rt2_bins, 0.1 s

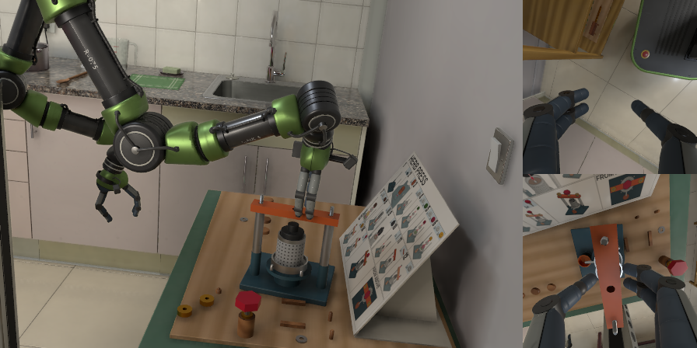R 576 -368 1025, -4 -2 -100, -49 -87 4, 36, tips 0 -27 145, 12 26 147, -12 26 147. L 232 228 742, 24 1 -97, -97 -5 -25, 59, tips 0 39 145, 12 -37 146, -12 -37 146. Base. Camera 155 -1387 1500, 28 89 -35, 96 -26 9

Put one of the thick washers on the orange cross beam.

0 128 128 130 128 128 128 182 128 128 128 128 128 128 128 128 128 128 128 128 128 128 128 135 128 128 128 128 128 128 128 128 128 128 128 128
